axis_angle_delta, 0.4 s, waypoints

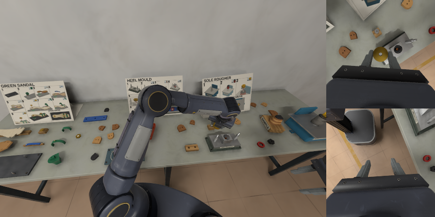R 332 -455 177, -1 34 -94, 100 3 0, 60. L 533 -149 168, 36 -10 -93, -27 -96 0, 43. Base. Camera 50 22 710, 67 22 -71, 30 -95 0

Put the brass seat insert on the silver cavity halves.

right position: 0.0 0.0 0.0
left position: -0.1 -7.9 -4.0; rotation: 0.00 0.01 -1.00 5.9; gripper: 3.3
base: 0.0 0.0 0.0
